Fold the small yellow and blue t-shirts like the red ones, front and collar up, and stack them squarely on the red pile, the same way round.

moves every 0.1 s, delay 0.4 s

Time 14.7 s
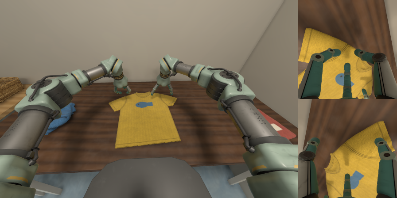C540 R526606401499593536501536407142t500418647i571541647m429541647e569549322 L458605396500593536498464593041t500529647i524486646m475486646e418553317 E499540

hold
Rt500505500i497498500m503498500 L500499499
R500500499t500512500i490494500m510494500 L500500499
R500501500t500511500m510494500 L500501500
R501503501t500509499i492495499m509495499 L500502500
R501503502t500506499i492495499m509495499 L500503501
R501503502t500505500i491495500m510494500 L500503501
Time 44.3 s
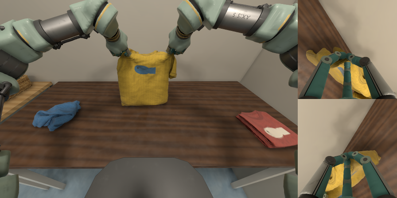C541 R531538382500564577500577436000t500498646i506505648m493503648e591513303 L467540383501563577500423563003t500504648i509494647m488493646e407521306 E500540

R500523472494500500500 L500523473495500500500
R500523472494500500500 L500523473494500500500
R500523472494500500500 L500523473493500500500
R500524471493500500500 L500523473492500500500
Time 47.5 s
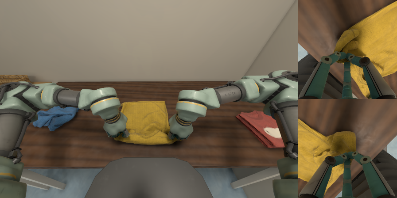C541 R531611307500599510499510401000t500498646i506505648m493503648e600546310 L467611310500599511500489599003t500504647i509493647m488493647e397554309 E500540

R500502494 L500502494
L500500497
hold
R500499499
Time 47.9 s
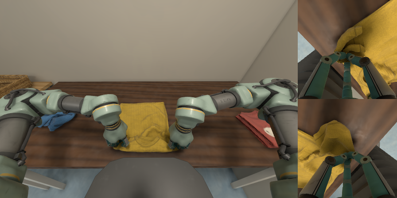C541 R531616301500600500500500400000t500498646i506505648m493503648e600551311 L467616304500600500500500600003t500504647i509493647m488493647e398559309 E500540

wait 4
R500500500
hold
hold
hold
Rt500530476i462476460m539478460 Lt500468475i464522465m537522466
Rt500515487i475484476m526486476 Lt500483486i476515479m525515480
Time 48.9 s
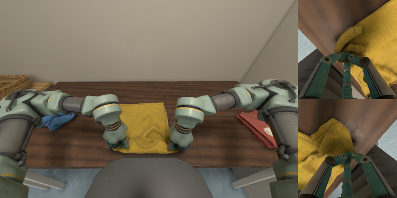C541 R531616300500600498500498400000t500498646i506505648m493503648e600552311 L467616303500600499500501600003t500504647i509493647m488493647e397560309 E500540

Rt500485499i505502495m496503495 Lt500513498i505498497m497499497
Rt500459502i529515499m472517499 Lt500537500i527485500m476486500
Rt500464502i534519500m467521500 Lt500537501i532481501m471482501
Rt500473500m473517501 Lt500530500m475484501
Ri513508500m488508500 Lt500511499i511493500m489493500
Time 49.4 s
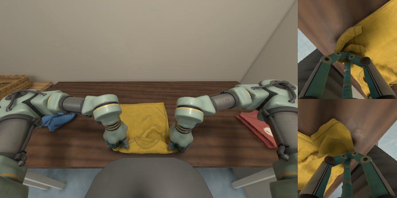C541 R531616300500600498500498400000t500495645i507504646m492502646e600552311 L467616303500600499500501600005t500507646i510495645m488495645e397560309 E500540

Rm497502500 Li502498500m498498500
hold
Lm501501500
hold
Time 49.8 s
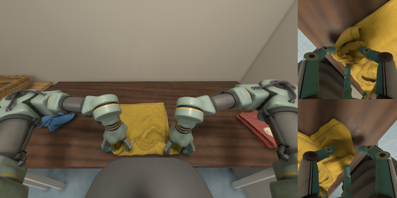C541 R531616300500600498500498400072t500456647i539522646m462522646e600552311 L467616303500600499500501600075t500545646i540477646m460477646e397560309 E500540

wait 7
R500498499
R500494499 L499495499
R501489500499500500500 L499489500499500500500
R503482502 L497482502
R505477504 L496477504499500500500
R508474505 L493475505
R511474507e513479489 L490474506
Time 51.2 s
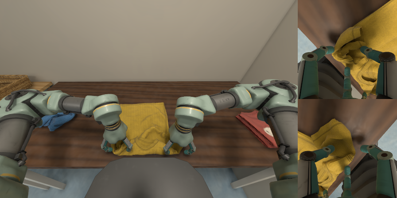C541 R531615300500600498500498400074t500455646i539523646m461522646e600551310 L467615303500600498500502600075t500545646i539477647m461477646e397559309 E500540

R514475509 L485475507
R517477510 L482476508501500500500
R520479510501500500500 L480478508
R521480511 L479480509
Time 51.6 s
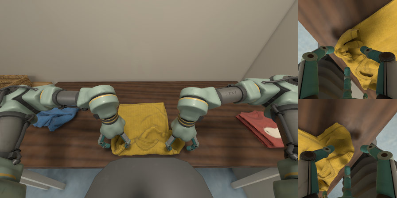C541 R533608302500600497500497400074t500455646i539523646m461522646e602547309 L465609305500600497500503600075t500545646i539477647m461477646e396555308 E500540

R522480511 L479481509501500500500
R522480512501500500500 L479481509
R522481512 L479481509
R522481512 L478481509501500500500
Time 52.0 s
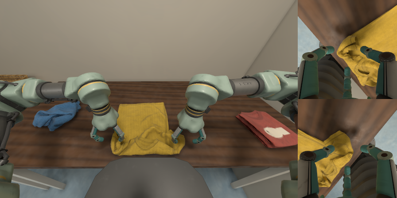C541 R540600306500600498500498400074t500455646i539523646m461522646e610539302 L458600308501600498500502600075t500545646i539477647m461477646e389548303 E500540

R522481512 L478481509
R521481511501500500500 L478481508
R519483510 L481482508
R517485509 L483485507
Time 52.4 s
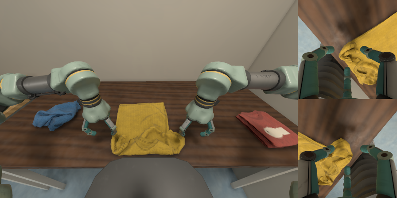C541 R547593311500600499500499400074t500455646i539523646m461522646e616536296 L451594312501600499500501600075t500545646i539477647m461477646e383544297 E500540

R513488507 L487488505501500501500
R509492504 L491491503
R505495502 L495495502
hold
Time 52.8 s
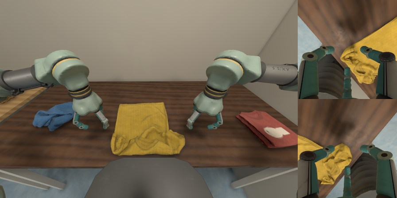C540 R554588315499600499500499400074t500455646i539523646m461522646e620533291 L444588315501600499500501600074t500545646i539477647m461477646e378540292 E500540

hold
hold
hold
R497500504501501500500t500508500i493496500m507496500 L501500503500499500500t500492500i493505500m507504500
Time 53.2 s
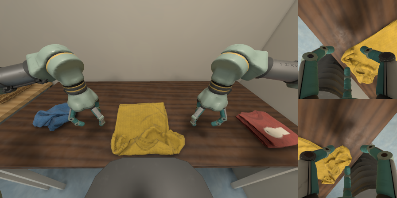C541 R557586316500600499500499400074t500455646i539523646m461522646e621532289 L441586316500600500500500600074t500545646i539477647m461477646e377539290 E500540

R494502509501503500500t500503500i496497500m504497500 L502502508500497500500t500497500i496503500m504502500
R489505517500504500500t500514497i482489495m518490495 L504505516500495500500t500486497i482511495m518510495
R486508523500506500500t500505500i496497500m504498500 L505507522500494500500t500495500i496503500m504502500
R483509528500507500500t500503501i497499501m502499501 L506509526500492500500t500496501i498501501m502501501
R482510531500507500500t500505499i493496499m507496499 L506510529500491500500t500496500i494503500m505503500
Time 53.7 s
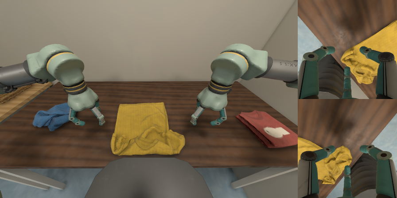C540 R556586318500600500498500400065t500460646i535521647m465520647e620532290 L441586318500600500499500600065t500541646i535480647m465480647e378539291 E500540

R482510532500508500500t500518494i478488491m522487491 L506510529501491500500t500484495i479512492m521512492
R482511532500508500500t500500501i502501501m498501501 L506510530501491500500t500500501i502499500m499499500
R482511532501509500500 L506510529501491500500t500505502m492496503
R481511532501508500500t500490503 L507510530500490500500m488493504
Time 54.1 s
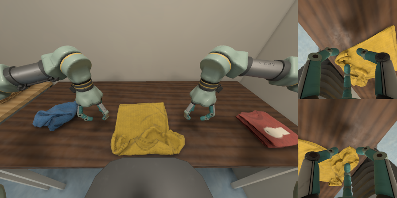C541 R551589327500600499491499400049t500466646i527516646m473516646e614533297 L443589326500600500490500600050t500534646i528484646m472484646e382541295 E500540

R481510532501508500500 L507511530501490500500
R481510532501509500500 L507511530501489500500t500501500i502499501
R481511532501509500500 L506511529501489500500
R481511532501510500500 L506510529500489500500
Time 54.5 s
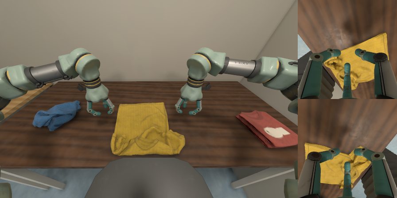C541 R544593338500600499481499402048t500467647i527516646m473516646e606536304 L445593337500600500479500598048t500533647i528484646m473484646e386543300 E500540

R482512532500510500500 L506511529500489500500
R482511532500511500500 L507511530501488500500
R482513531500511500500 L507512529501487500500
R482513531501512500500 L506513529501485500500
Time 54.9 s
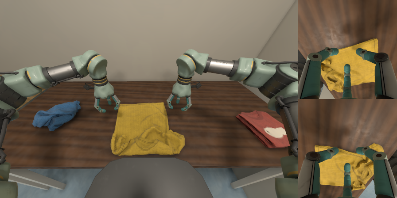C541 R538598350500600500471500404052t500466646i529517647m471517647e596538310 L448598347500600500467500594052t500534647i530483647m471483646e392545305 E500540

R483514530501514500500 L506514529501484500500
R484515529501515500500 L506515527500483500500
R487517525501515500500 L506516524500482500500
R489519521501514500500 L505518520501483500500
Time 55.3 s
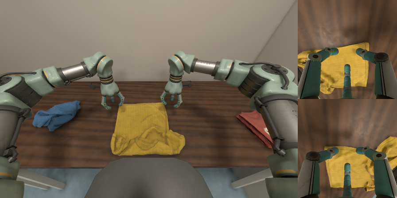C541 R531602361500600499458499409052t500466646i529517647m471517647e585541316 L450602358500600500453500588052t500534647i530483647m471483646e399548309 E500540

R491523519501512500500 L505523518501487500500
R492527517500509500500 L504527517501491500500
R494529515500506500500 L503529515500493500500
R496527511500505500500 L503527512501495500500
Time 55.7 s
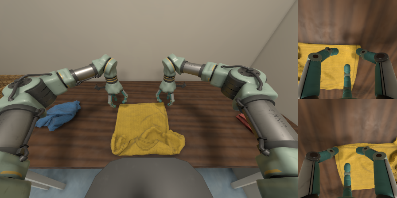C541 R526608371500600499443500418052t500466646i529517647m471517647e575546319 L452608367500600499435501576052t500534647i530483647m471483646e406552313 E500540

R497521506501504500500 L502521507501496500500
R499514503501504500500 L502514503501497500500
R500507500 L501507500
L501502499500499500500
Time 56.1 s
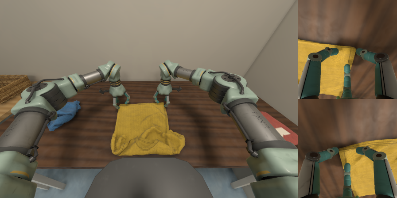C541 R524618377500600499435499424052t500466646i529517647m471517647e568553321 L453618373501600500428501570052t500534647i530483647m471483646e411558316 E500540

R501502499
hold
Rm498500500
Li499499500m499500501
